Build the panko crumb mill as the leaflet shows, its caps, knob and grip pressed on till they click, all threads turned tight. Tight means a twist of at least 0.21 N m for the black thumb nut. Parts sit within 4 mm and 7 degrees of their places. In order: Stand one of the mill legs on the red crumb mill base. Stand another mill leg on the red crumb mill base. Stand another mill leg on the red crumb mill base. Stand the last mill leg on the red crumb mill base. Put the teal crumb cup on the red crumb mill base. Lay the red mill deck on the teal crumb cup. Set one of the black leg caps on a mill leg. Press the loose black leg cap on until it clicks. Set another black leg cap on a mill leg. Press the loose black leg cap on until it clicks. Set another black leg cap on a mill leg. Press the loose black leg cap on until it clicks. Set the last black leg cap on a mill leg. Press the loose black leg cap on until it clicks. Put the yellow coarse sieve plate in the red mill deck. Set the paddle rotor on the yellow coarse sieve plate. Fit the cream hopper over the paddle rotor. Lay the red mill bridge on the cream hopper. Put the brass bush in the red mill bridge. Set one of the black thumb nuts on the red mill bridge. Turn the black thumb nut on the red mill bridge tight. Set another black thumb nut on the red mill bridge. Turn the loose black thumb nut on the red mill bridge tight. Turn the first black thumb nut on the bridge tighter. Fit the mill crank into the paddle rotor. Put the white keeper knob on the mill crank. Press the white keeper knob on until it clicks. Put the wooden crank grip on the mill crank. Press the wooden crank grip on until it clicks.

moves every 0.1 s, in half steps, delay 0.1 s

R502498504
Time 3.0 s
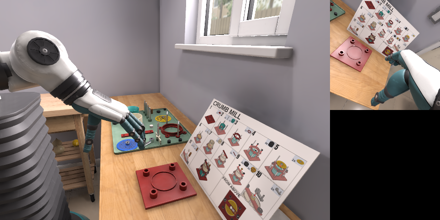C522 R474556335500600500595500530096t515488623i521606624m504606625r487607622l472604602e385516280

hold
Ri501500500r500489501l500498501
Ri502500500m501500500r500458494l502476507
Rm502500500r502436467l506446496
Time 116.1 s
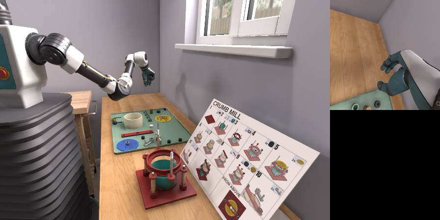C522 R468573569500600500535500594027t515526624i524568625m506568625r490540566l478539559e439561477

hold
hold
hold
hold
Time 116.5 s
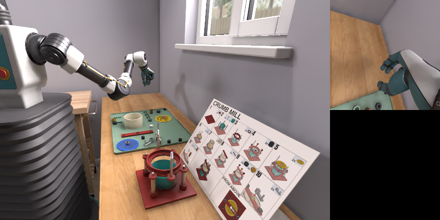C522 R468573568500600500535500594027t515526624i524568625m506568625r490540566l478539559e439561477

hold
hold
hold
hold
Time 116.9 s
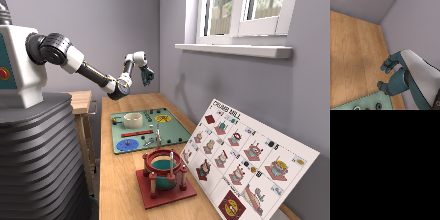C522 R468573569500600500535500594027t515526624i524568625m506568625r490540566l478539559e439561478

R518514492
R540532487
R561550481
R571558479
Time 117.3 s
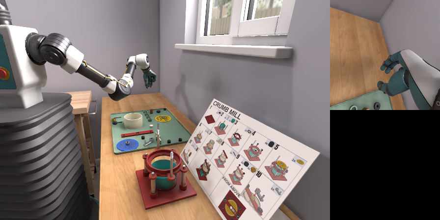C522 R476579567500600500535500594027t515526624i524568625m506568625r490540566l478539559e443560474

R577562477
R577562477
R575562477
R574564480
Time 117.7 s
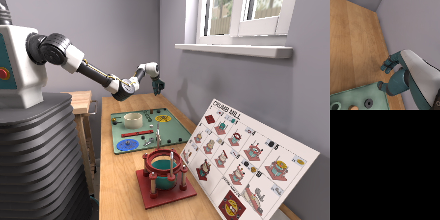C522 R492593563500600500535500594027t515526624i524568625m506568625r490540566l478539559e448558469

R564566482
R550570484
R528568488
R508562494
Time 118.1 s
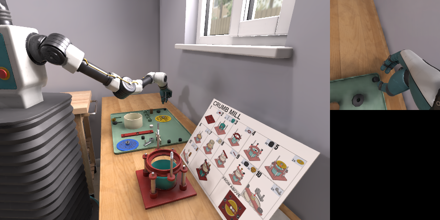C522 R503608560500600500535500594027t515526624i524568625m506568625r490540566l478539559e447556473

R497546499
R497532497
R497514497
hold
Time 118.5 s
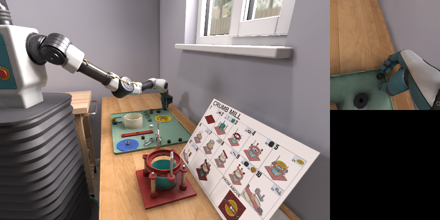C522 R503616560500600500535500594027t515526624i524568625m506568625r490540566l478539559e445556475

Rm500501500
hold
hold
R494498492
R490500487499500503500
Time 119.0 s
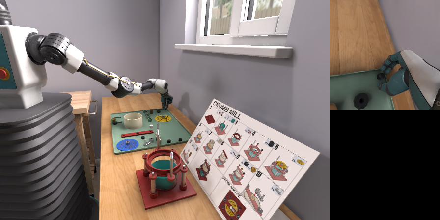C522 R503616560501600500535499594028t515526624i524569625m506568625r490540566l478539559e445557475

R490500480
R488500477
R489500474
R489496474
